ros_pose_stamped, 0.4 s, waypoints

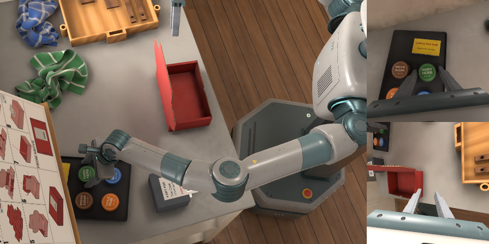R 652 -133 137, -9 46 -88, 16 -87 -47, 44. L 868 409 24, 38 13 -91, 31 -95 0, 71. Base. Camera 672 849 1616, -6 -39 -92, -99 -11 11
right_pose: {position: {x: 0.6518, y: -0.1329, z: 0.1368}, orientation: {x: -0.966, y: -0.089, z: 0.022, w: 0.242}}
right_gripper: {position: 0.0443}
left_pose: {position: {x: 0.8685, y: 0.4090, z: 0.0244}, orientation: {x: -0.967, y: -0.152, z: -0.204, w: 0.034}}
left_gripper: {position: 0.0711}
base: {forward: 0.0000, left: 0.0000, turn_left: 0.000}

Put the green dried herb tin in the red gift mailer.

right_pose: {position: {x: 0.6516, y: -0.1327, z: 0.1368}, orientation: {x: -0.966, y: -0.089, z: 0.023, w: 0.242}}
left_pose: {position: {x: 0.8673, y: 0.4100, z: 0.0251}, orientation: {x: -0.966, y: -0.152, z: -0.205, w: 0.035}}
left_gripper: {position: 0.0421}
base: {forward: 0.0001, left: -0.0001, turn_left: 0.000}
